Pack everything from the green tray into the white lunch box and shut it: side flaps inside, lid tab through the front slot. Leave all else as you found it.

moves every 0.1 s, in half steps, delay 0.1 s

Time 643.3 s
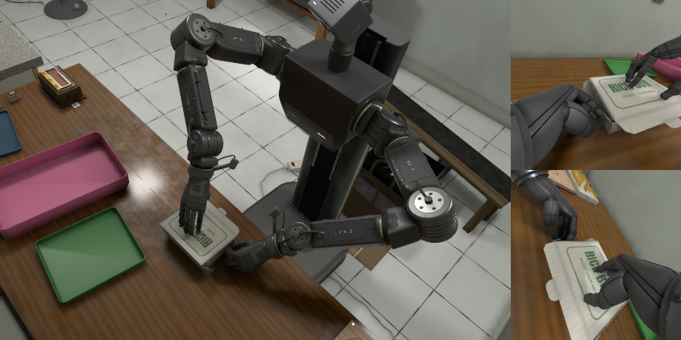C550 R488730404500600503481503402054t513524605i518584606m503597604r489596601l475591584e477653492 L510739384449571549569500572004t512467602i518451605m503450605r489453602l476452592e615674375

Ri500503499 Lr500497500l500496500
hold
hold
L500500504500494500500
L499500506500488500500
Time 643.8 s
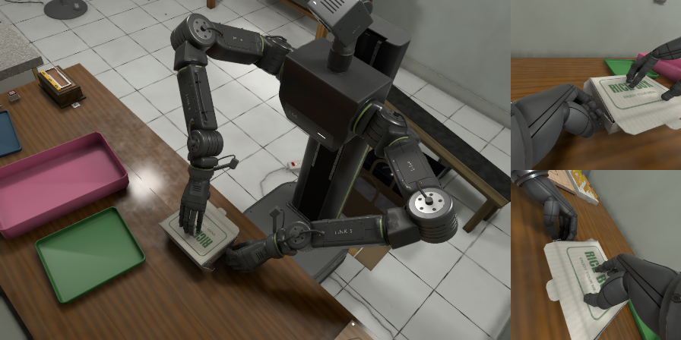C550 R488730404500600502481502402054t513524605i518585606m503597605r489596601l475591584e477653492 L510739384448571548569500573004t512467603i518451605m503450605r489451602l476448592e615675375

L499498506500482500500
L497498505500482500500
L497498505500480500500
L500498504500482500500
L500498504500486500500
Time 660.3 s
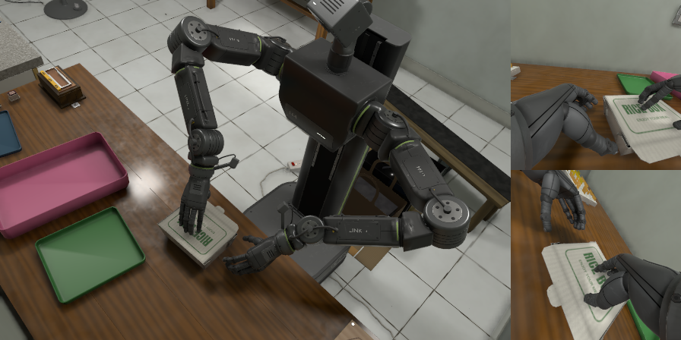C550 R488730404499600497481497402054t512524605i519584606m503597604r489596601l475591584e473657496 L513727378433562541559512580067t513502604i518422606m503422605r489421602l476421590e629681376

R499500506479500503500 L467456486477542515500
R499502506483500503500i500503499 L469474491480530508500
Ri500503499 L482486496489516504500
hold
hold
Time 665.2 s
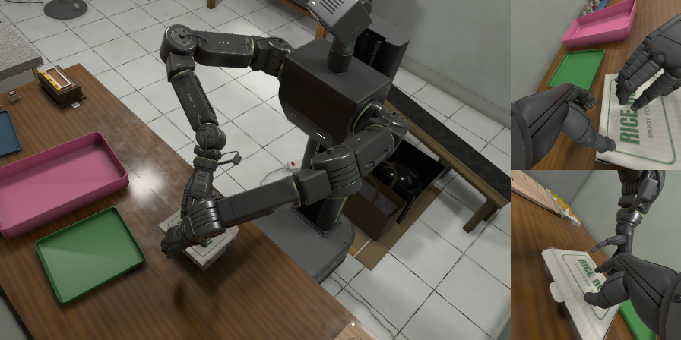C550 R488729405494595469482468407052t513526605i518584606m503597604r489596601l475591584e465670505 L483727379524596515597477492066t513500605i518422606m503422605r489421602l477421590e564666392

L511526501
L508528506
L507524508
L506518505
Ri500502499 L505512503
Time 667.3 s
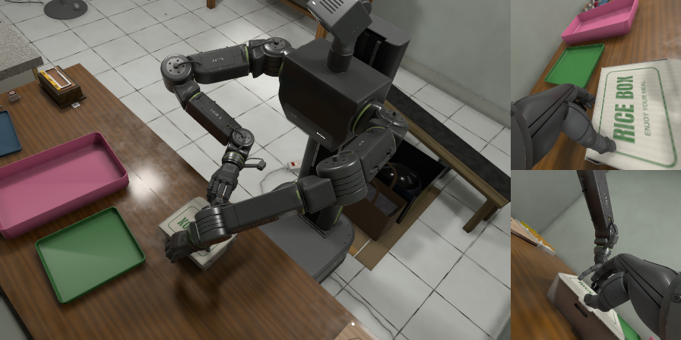C550 R502727410479567429482426436023t513525604i517559605m503561605r489559602l477561591e463696507 L484733380521596516598480494067t513501605i518422606m503422605r489421602l477421590e567667390

Rt500499500m500499500
Rt500503500i500498500m500498500
R503500499t500497501i501500500m500498500 Lt498495500
hold
Ri500501500
hold
Lt499494500
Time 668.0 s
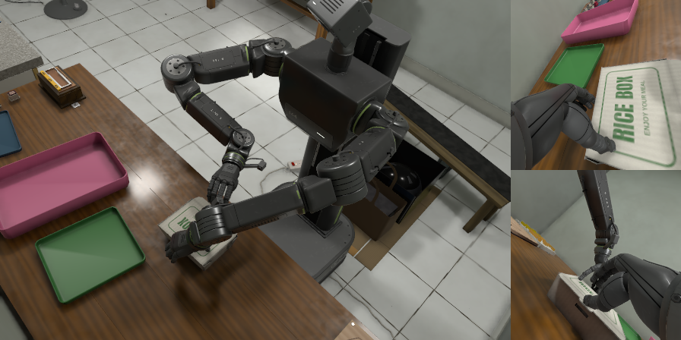C550 R502727410479567429482426435024t513521605i518558605m503558605r489559602l477560592e463696507 L484733380521596516598479494067t513501604i518422606m503422605r489421602l477421590e567667390

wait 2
R503504499
R503510499
R501514498 Lt498493501
R499514497
R499514497
R497516496
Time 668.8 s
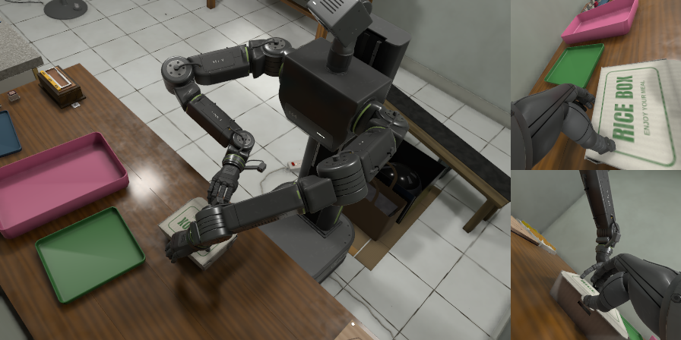C550 R503729409479567429482426436024t513521605i518558605m503558605r489559602l477560592e464698507 L484733380521596516598480494066t513501604i518422606m503422605r489421602l477421590e567667390

R494516495498498499500
R493514492496498500500t500499500
R493510492493500501500
R493508492489500504500
R493504492487500505500e504514497 Lt499492501
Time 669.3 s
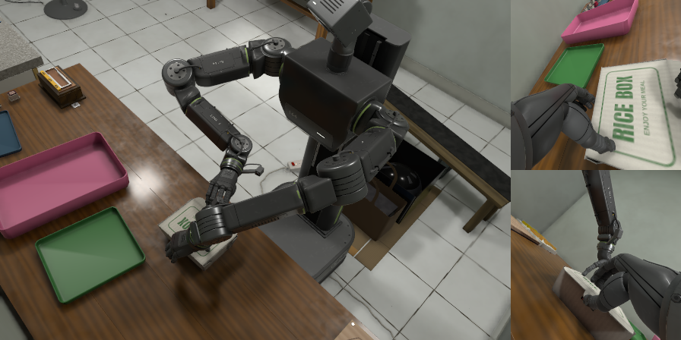C550 R501732408480565427483424437024t513521605i518558605m503558605r489559602l477560592e464701507 L484733380521596516598479494066t512501604i518422606m503422605r489421602l477421590e566667390

R493500492485500504500t499499500
R493496492485500504500
R494494495487500503500
R496492496492500503500
R497492496
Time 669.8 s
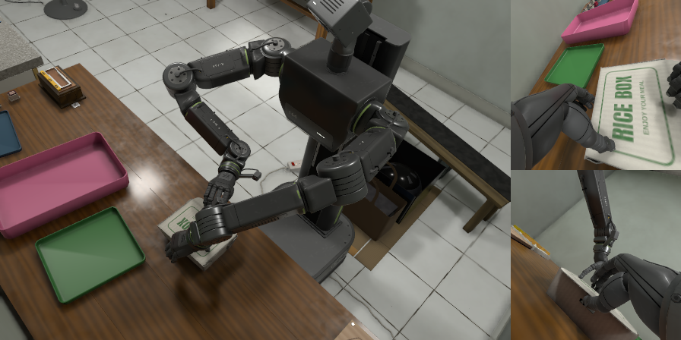C550 R500731407478557421485418445026t513519605i518558605m503558605r489559602l477560592e464703508 L484733380521596516598479494066t512500605i518422606m503422605r489421602l477421590e566667390

Li499500500
Rt499502499
R504504502t499503499
R508510506
R512512512t499504500 Li501500500
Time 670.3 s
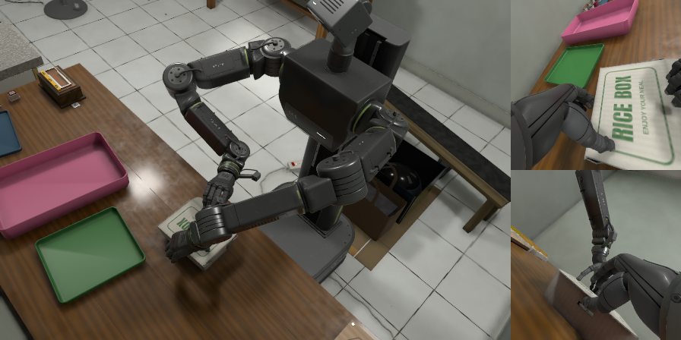C550 R500731406478556420485417446026t512519604i518558605m503558605r489559602l477560592e464703508 L484733380521596516598479494066t512500605i517421605m503422605r489421602l477421590e566667390

R516508517
R517496520
R516484517t501500500 Lt500492500
R509474509t501499500e497486501
R503470499t501498500e497480496
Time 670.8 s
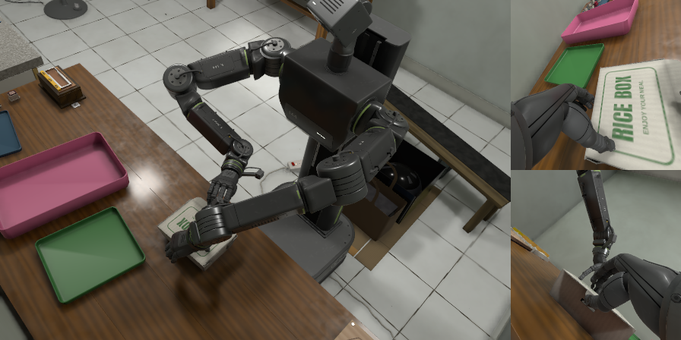C550 R503730410478556420485417446023t512522604i518558605m503558605r489559602l477560592e464704509 L484733380521596516598479494066t512500604i518421605m503422605r489421602l477421590e566667390

R495476491e497482496
R490484488e500488496
R491492491e499490497 Li500501500
R496496496 Lt500492501
hold
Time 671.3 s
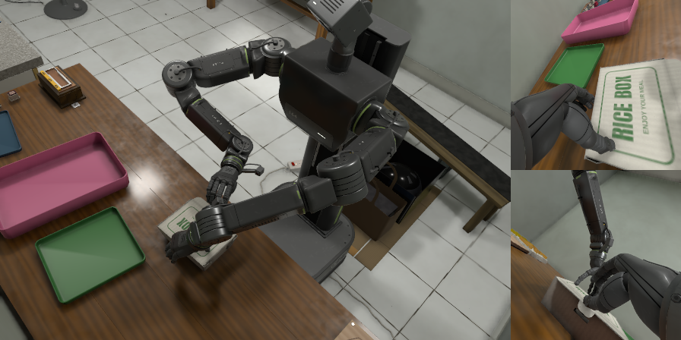C550 R501727408478556420485417446024t513521604i518558605m503558605r489559602l477560592e464701508 L484733380521596516598479494066t512500604i518421605m503422605r489421602l477421590e567667390

hold
hold
L502500501500500500500
Lt500492501
hold
hold
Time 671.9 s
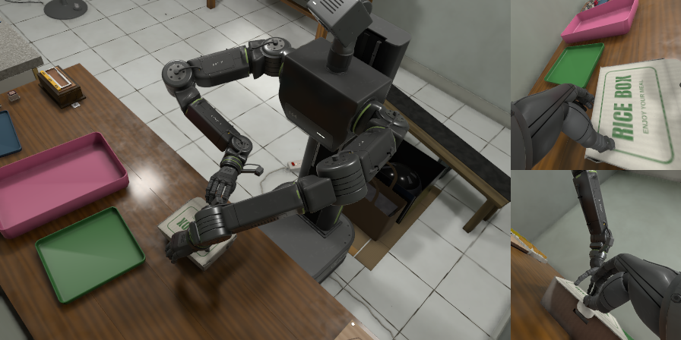C550 R501727408478556420485417446024t513521604i518558605m503558605r489559602l477560592e464701508 L484732380522596516598479494064t513498605i518421605m503422605r489421602l477421590e566667390

L502498501500500500500t500494501i499501500
hold
Lt500495500
Lt500497500
Li501500500
Lt500498500
Lt500499500
hold
Lt500502500i500499500m500498500r500498500l500497499
R498504499 Lt499503500i500498500
R495510497500498500500 Lt499504499
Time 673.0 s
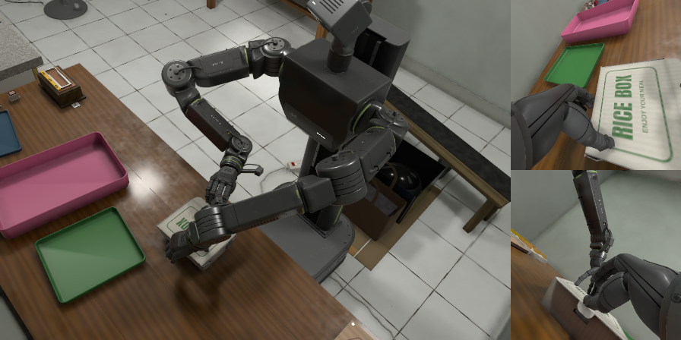C550 R501727408478556420485417446024t513521604i518558605m503558605r489559602l477560592e464701508 L484732379522596516597478494066t513498605i518420605m503420605r489419602l476419589e566667390

R495514497 Lt500504499
R496516498500498500500
R499516497
R497514496
R496512494t499497501 L503500504500500496500i500501500
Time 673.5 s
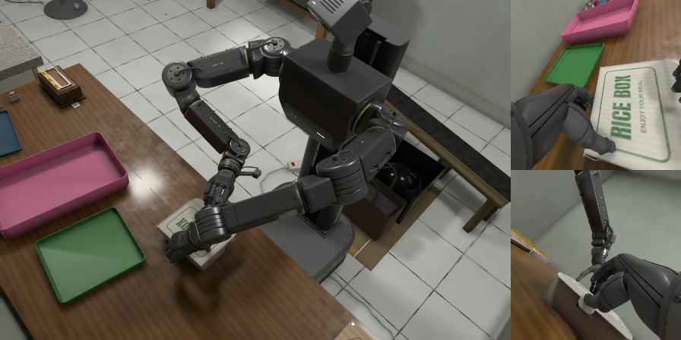C550 R500730407479556420486417446021t514524603i518558605m503558605r489559602l477560592e464703509 L484732379522596516598479494070t513502604i517418605m503420605r489419602l476418589e566667390

R495510493 L502504505500500491500
R495508493t498494502 L502502505498500486500
R493506492t498493502 L502500505497500483500i501503501
R495504493t497493501 Li501504501
R495504493t497494501 Li502504501
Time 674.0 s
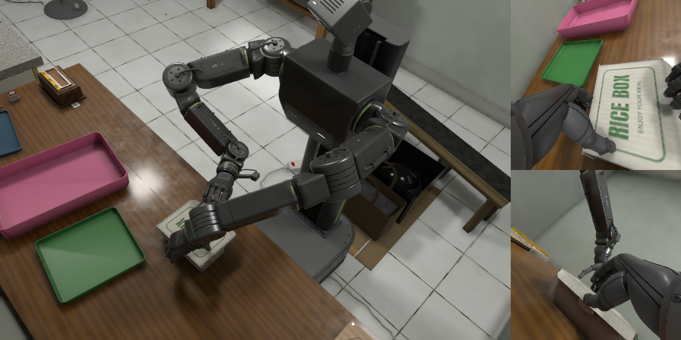C550 R499731406479556420486417446023t514522605i518558605m503558605r489559602l477560592e464703508 L484732380530594515595471495071t513502604i517417605m503420605r489419602l476418589e562667393

L504502504500502496500i502505501
Rt496495500
Rt496496500 Li501505501
Li501506501
hold
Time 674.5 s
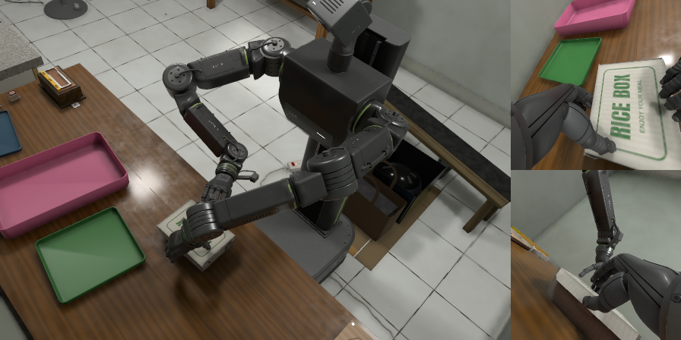C550 R499731405479556420486417446026t513519605i518558605m503558605r489559602l477560592e464703508 L485732380531594515595469494070t513502604i517419605m503420605r489419602l476418589e562668393

Rt497498500
Li501505501
Rt497499500
hold
Rt497500500 Li502505501
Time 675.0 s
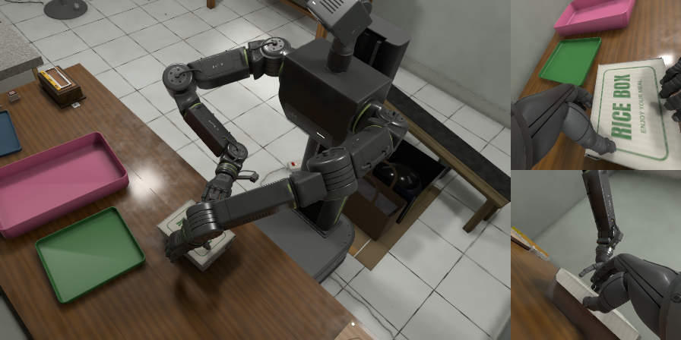C550 R499731405479556420486417446026t512519605i518558605m503558605r489559602l477560592e464703508 L485732380531594515595469494070t513502604i517419605m503420605r489419602l476418589e562668393

hold
R499500497t497501500
R497500496 Li501504501
R497498496
R499496497t498502499
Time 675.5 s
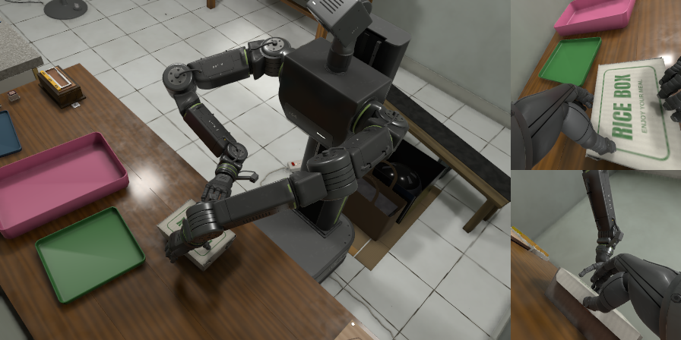C550 R498732405479556420485417446026t512519605i518558605m503558605r489559602l477560592e464704508 L485732380531594515595469494070t513502604i518420606m503420605r489419602l476418589e562668393

R498494499
Rt498503499
Rt499504499
R500496500t499505499 Li500503501
hold
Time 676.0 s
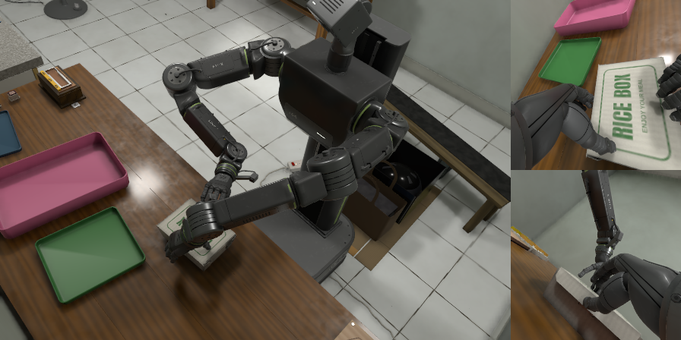C550 R498731405479556420485417446026t512519604i518558605m503558605r489559602l477560592e464703508 L485732380531594515595469494070t513502604i518420606m503420605r489419602l476418589e562668393

Rt499505500
R501498498
Li501503500
Rt499504499
Rt499504499 Li501502500
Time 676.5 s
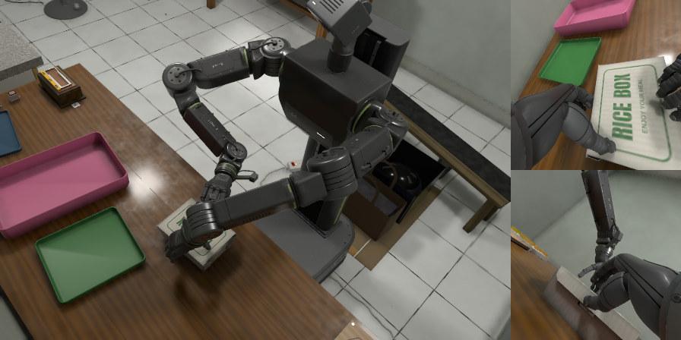C550 R498731405479556420485417446024t512521605i518558605m503558605r489559602l477560592e464703508 L485732380531594515595469494069t513502604i518420606m503420605r489419602l476418589e562668393

hold
hold
hold
Rt500503499 Li501502500
hold
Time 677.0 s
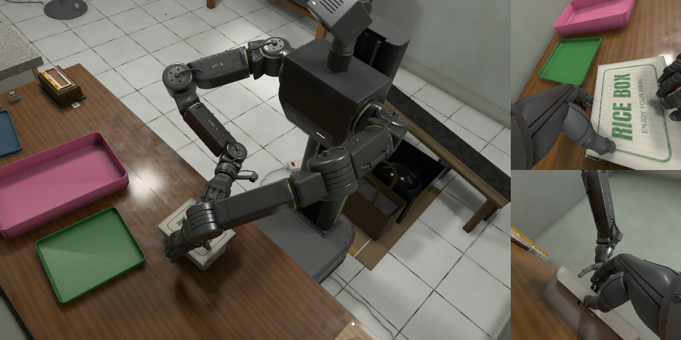C550 R498731405479556420486417446024t512521604i518558605m503558605r489559602l477560592e464703508 L485732380531594515595469494070t513502604i518420605m503420605r489419602l476418589e562668393

R500500500
hold
R501500498
R499500497t499502500 Li501501501
R498500495
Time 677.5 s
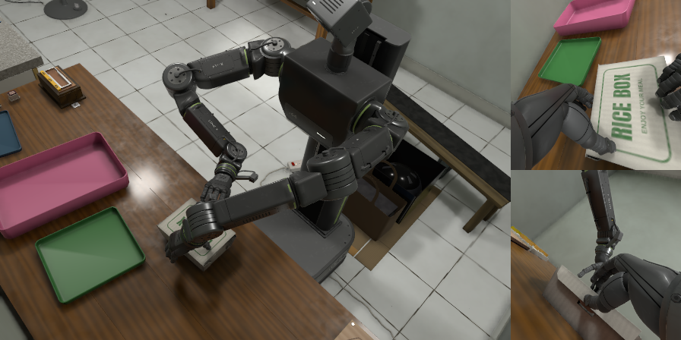C550 R498731405479556420486417446023t513522604i518558605m503558605r489559602l477560592e464703508 L485732380531594515595469494070t513502604i518420605m503420605r489419602l476418589e562668393

R496502494e501496494
R495502493t499502500e501496494
R495504493e501498494
R495504493e500498496 Li501503500
R495504493
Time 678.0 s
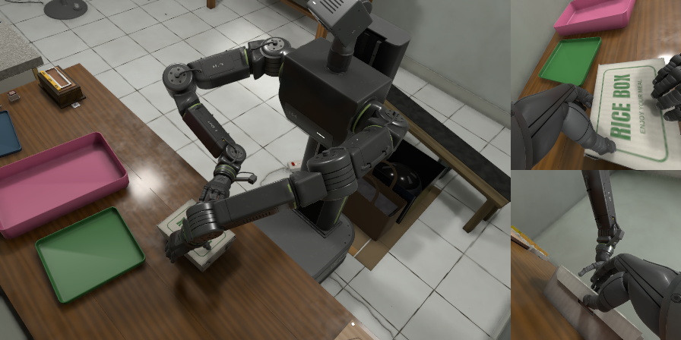C550 R497732404479556420485417446024t514521605i518558605m503558605r489559602l477560592e464703507 L485732380531594515595469494070t513502604i517418605m503420605r489419602l476418589e562668393

R493502492
hold
Rt497502499 Li502505501
Rt496502499 Li502506501
R497498496 Li502507501
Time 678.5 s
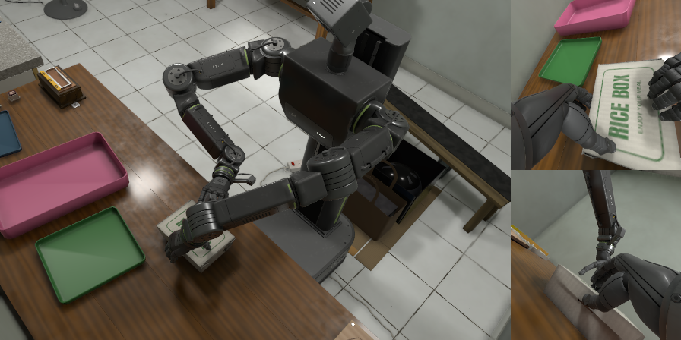C550 R497732403479556420485417446024t514521604i518558605m503558605r489559602l477560592e465703507 L485732380531594515595469495071t513502604i517417605m503420605r489419602l476418589e562668393

Rt495502500
Li502507502
Li502508502
Rt495503499
R496498498t494503499 Li503509502
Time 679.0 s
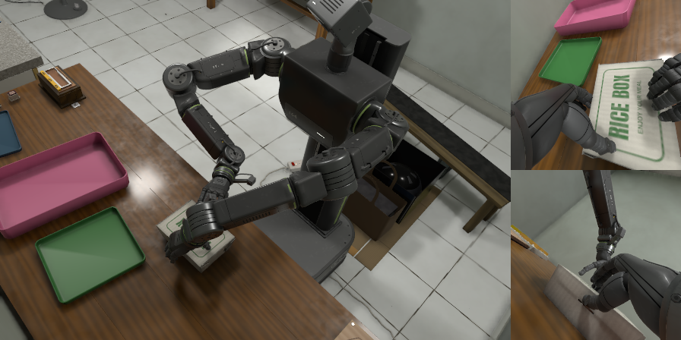C550 R496732403479556420485417446025t514521605i518558605m503558605r489559602l477560592e465703507 L484732380531594515595469495071t513502604i517417605m503420605r489419602l476418589e562668393

R496498496
R494498495 Li503509501
R492498494 Li503510501
Rt494504499
R494500495 Li503511502
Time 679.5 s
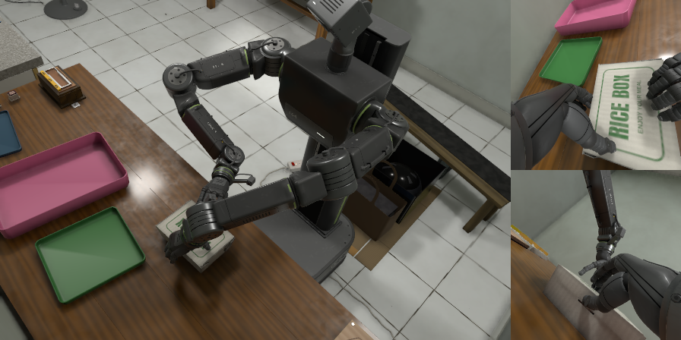C550 R496732402479557420485418445025t514520605i518558605m503558605r489559602l477560592e465703507 L484732380531594515595469495071t513502604i517417605m503420605r489419602l476418589e562668393

hold
Rt493505499 Li503512502
Li503513502
Li503514502
R497498496t493500499i500504500m500504500r500504500l500505500 L504502504t500503500i503511502m500496500r500497500l500498499
R500498500t492493499i500510500m500510500r500510500l501508500 L502500501t500505500i503509503m500495500r500495500l500496498e496518498
R507496508t492485499i500515500m500515500r500514500l500515500 L501490498e496518498
R513492518t493482499i500514500m500514500r500512500l500512499 L504466493i503507502e504510497
R518480527t496483499i500508500r500508500 L517442488i502504501e514486494
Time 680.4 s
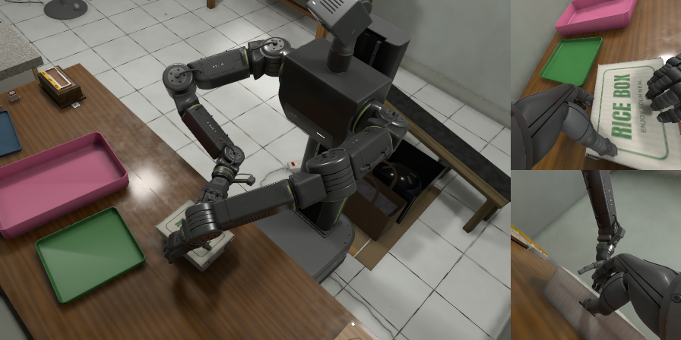C550 R497732403479556420485417446046t508511604i518570605m503570605r489570603l477573592e464703507 L484731379532594515595469494076t512507604i519422607m503415605r489414602l476415587e562669393

R511458532t503492500l500502499 L546428478i500496499
R497440538t506500501m500501500 L578426469i498492498
R472434551t506503501e480456568 L602430461i497492498
R451434563e482450591 L607438459
R437436574t502502500e486446609 L595448467
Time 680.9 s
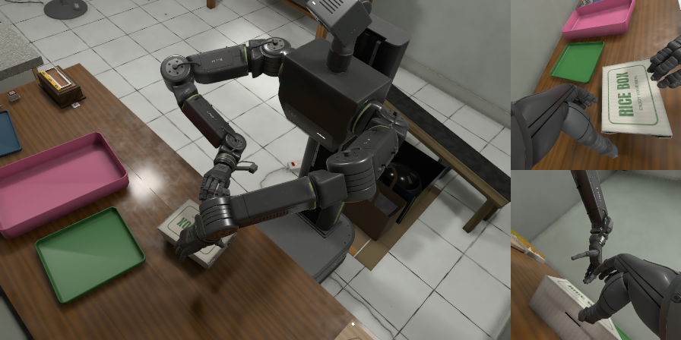C550 R495722411479556420486417446061t511502604i518575605m503576605r489576603l477574592e461696518 L497717373531594515595469494079t513507604i518416606m503415605r489414602l476415587e577659387

R437442574 L572462476i500499500
R447452563 L543478486
R459462547
R478478527
R489490513
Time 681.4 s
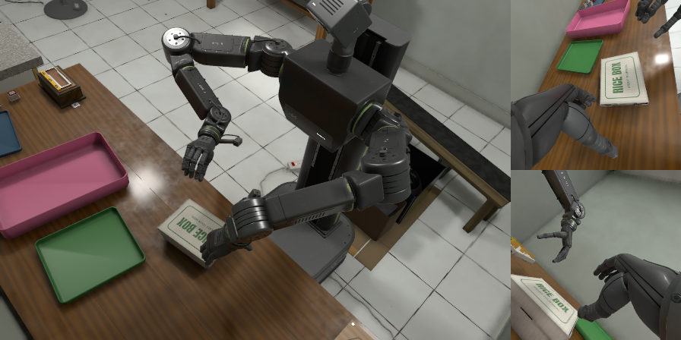C550 R483711424479556420486417446060t513503604i518575605m503576605r489576603l477574592e461689537 L508711369532594515595469494080t512507604i518414605m503415605r489414602l476415587e586656384

L504500502
hold
hold
hold
hold
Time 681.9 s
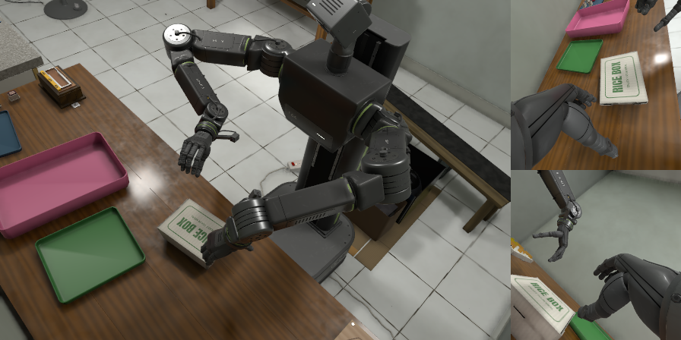C550 R483711425479556420486417446060t513503604i518575605m503576605r489576603l477574592e461689538 L508711369532594515595469494080t512507604i518415605m503415605r489414602l476415587e586656384

hold
hold
hold
hold
hold
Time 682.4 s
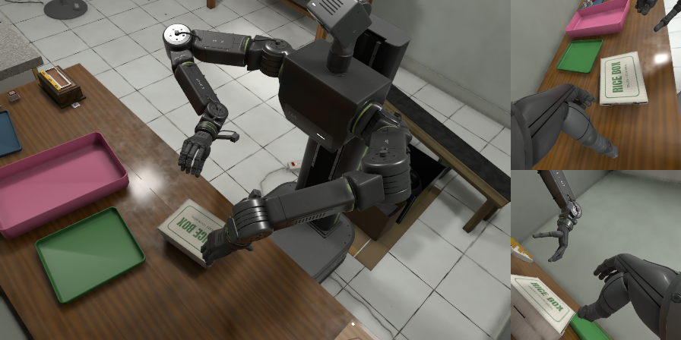C550 R483711425479556420486417446060t513503604i518575605m503576605r489576603l477574592e461689538 L508711369532594515595469494080t512507604i518415605m503415605r489414602l476415587e586656384

hold
hold
hold
hold
hold
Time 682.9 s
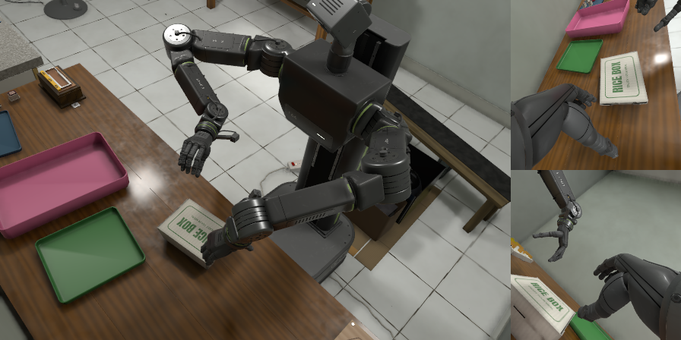C550 R483711425479556420486417446060t513503604i518575605m503576605r489576603l477574592e461689538 L508711369532594515595469494080t512507604i518415605m503415605r489414602l476415587e586656384

done
